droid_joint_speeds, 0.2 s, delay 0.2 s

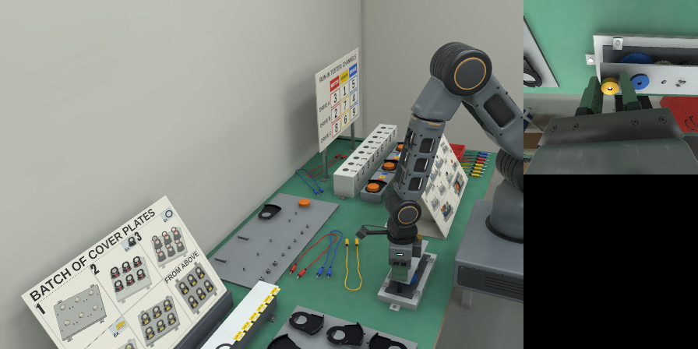R joints -35 30 137 -1 13 -157, 307 173 90, 0 0 -100, 21 -98 0, 30. Torso joints 580. Base. Camera 45 1154 878, 50 -75 -44, -86 -50 -11

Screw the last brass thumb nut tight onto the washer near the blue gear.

[0.00, 0.00, -0.01, 0.00, 0.01, 0.00, 1.00, 0.000, 0.000, 0.000, 0.00]
